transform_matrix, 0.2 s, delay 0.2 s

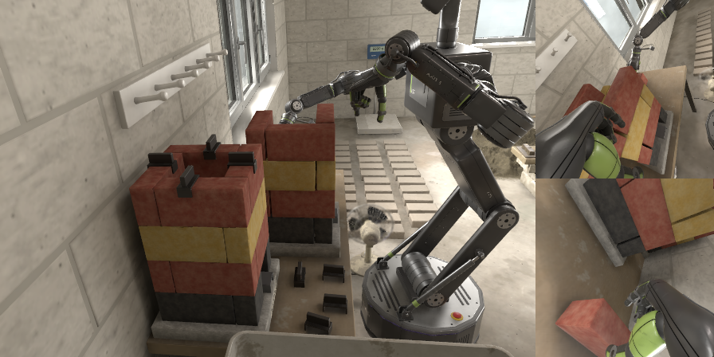R 612 -228 136, 45 -8 -89, 20 98 1, 44, tips 15 7 125, 15 87 126, 6 43 74, -10 40 66, -21 39 59. L 359 302 459, 0 -1 -100, -57 82 -1, 44, tips 15 -7 124, 15 -87 125, 6 -43 74, -10 -40 66, -21 -39 59. Base. Camera 659 1380 813, 0 -90 -44, -100 4 -7
right matrix: -0.871 0.197 0.450 0.612 0.181 0.980 -0.077 -0.228 -0.457 0.014 -0.890 0.136; gripper: 0.044; thumb: 0.015 0.007 0.125; index: 0.015 0.087 0.126; middle: 0.006 0.043 0.074; ring: -0.010 0.040 0.066; little: -0.021 0.039 0.059
left matrix: -0.819 -0.573 0.002 0.359 -0.573 0.819 -0.011 0.302 0.005 -0.010 -1.000 0.459; gripper: 0.044; thumb: 0.015 -0.007 0.124; index: 0.015 -0.087 0.125; middle: 0.006 -0.043 0.074; ring: -0.010 -0.040 0.066; little: -0.021 -0.039 0.059
base: 0.000 0.000 0.000

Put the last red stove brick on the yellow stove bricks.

right matrix: -0.870 0.205 0.449 0.610 0.189 0.979 -0.082 -0.226 -0.456 0.013 -0.890 0.102; little: -0.021 0.039 0.060
left matrix: -0.819 -0.573 0.002 0.359 -0.573 0.819 -0.011 0.302 0.005 -0.011 -1.000 0.459; index: 0.015 -0.088 0.126; ring: -0.010 -0.040 0.065; little: -0.021 -0.039 0.060
